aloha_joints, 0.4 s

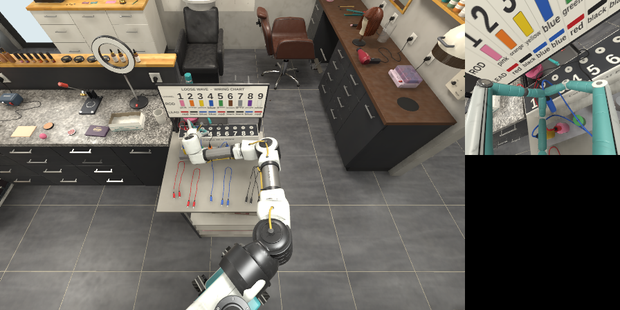R joints 70 50 -94 92 17 -72 -102, 770 -413 1096, 67 -47 -57, -65 -1 -76, 0, tips 0 1 166, 7 6 167, -7 4 166. Torso joints 534. Base. Head -42 57. Camera 28 -56 2045, 40 -35 -85, -66 -75 0
[1.229, 0.869, -1.643, 1.610, 0.298, -1.258, -1.789, 0.00, 0.000, 0.001, 0.166, 0.007, 0.006, 0.167, -0.007, 0.004, 0.166, 0.534, 0.000, 0.000, 0.000, -0.725, 1.003]

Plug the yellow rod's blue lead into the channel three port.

[1.186, 0.780, -1.688, 1.221, 0.093, -0.981, -1.641, 0.05, 0.000, 0.014, 0.157, -0.009, -0.005, 0.156, 0.008, -0.004, 0.156, 0.534, 0.000, 0.000, 0.000, -0.723, 1.003]
